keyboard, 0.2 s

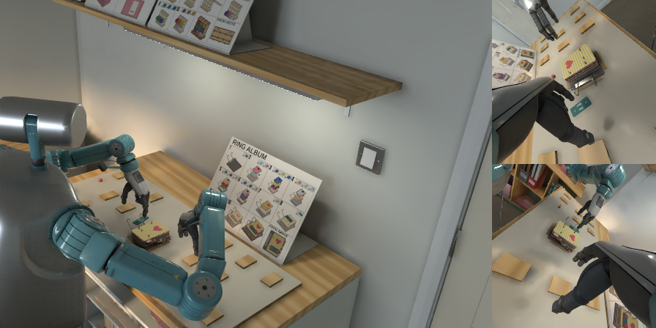R -102 913 1279, 0 100 0, -50 0 87, 89, tips 15 -5 124, 21 99 125, 4 98 125. L -315 947 1514, -18 98 10, -86 -21 47, 52, tips 16 -1 124, 16 -93 125, 6 -43 74. Base. Camera 1005, 3 44 90, 100 -8 0

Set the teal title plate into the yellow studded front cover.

R> x1 L> f3
